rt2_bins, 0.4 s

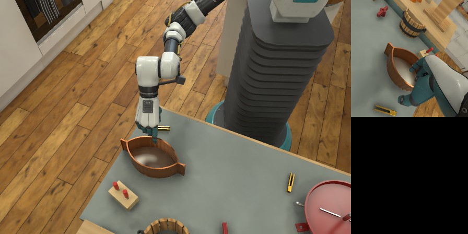R 495 -516 110, -5 9 -100, 100 -7 -5, 46, tips 15 5 125, 15 88 126, 6 44 74, -10 40 66, -22 39 60. Base. Camera 1031 -434 940, -58 -2 -81, -4 100 0

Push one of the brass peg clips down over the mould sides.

0 93 119 119 174 122 162 196 128 138 128 128 116 128 128 128 128 128 128 128 128 128 128 128 128 128
